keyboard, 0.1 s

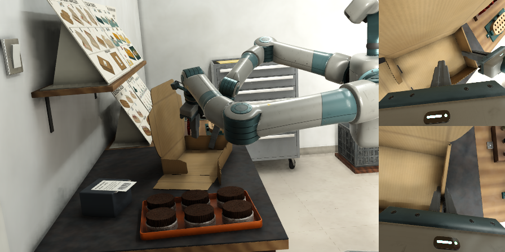R 57 491 1725, -32 94 11, 26 -2 97, 9. L -9 399 1565, -3 88 47, 52 -38 76, 0. Base. Camera 519, -2 23 97, 100 8 0

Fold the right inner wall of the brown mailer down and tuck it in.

R> x4 L> d1 f2 w17 i3 q1 l3
